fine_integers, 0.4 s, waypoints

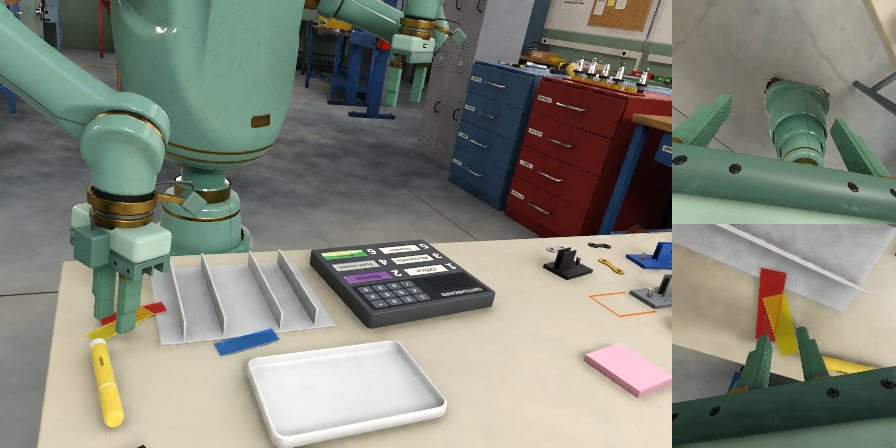R 365 -515 20, -3 -7 -100, 100 -3 -3, 29. L 379 172 226, 0 0 -100, 0 -100 0, 110. Camera 815 -852 381, -44 82 -38, 85 52 14
36456,-51467,2025,22289,21711,-1167,2873,37889,17209,22625,31415,10,-10,11000

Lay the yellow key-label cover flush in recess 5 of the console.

36602,-52249,2269,24042,23235,3363,2873,37892,17196,22615,31418,11,-6,11000
